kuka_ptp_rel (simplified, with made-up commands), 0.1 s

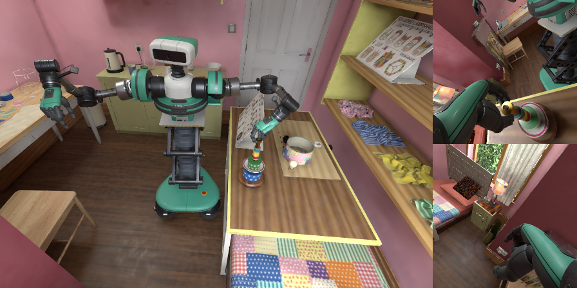R joints 39 76 13 105 89 -100 15, 416 -411 1209, 0 17 -99, 100 10 1, 39, tips 15 10 125, 15 83 126, 6 44 74, -10 40 66, -21 39 59. L joints 71 99 -56 100 131 -88 -72, 355 423 1076, -1 0 -100, -23 97 0, 27, tips 16 -26 124, 24 -67 126, 6 -68 126, -10 -43 56, -22 -42 51. Torso joints 272. Base. Camera 1147 173 1705, -77 4 -64, 2 100 3

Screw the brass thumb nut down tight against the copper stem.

R: PTP_REL {A1 -0.06, A2 -0.03, A3 0.08, A4 -0.01, A5 -0.02, A6 -0.03, A7 -0.02}
R: GRIP(38.8)
L: PTP_REL {A1 -0.49, A2 4.23, A3 -0.53, A4 4.26, A5 -1.17, A6 7.03, A7 8.31}
L: GRIP(28.9)
L: SET_thumb({thumb_x 0.2, thumb_y 2.0, thumb_z 0.1})
L: SET_index({index_x 0.0, index_y -1.2, index_z 0.0})
L: SET_middle({middle_x 0.0, middle_y -2.2, middle_z 0.1})
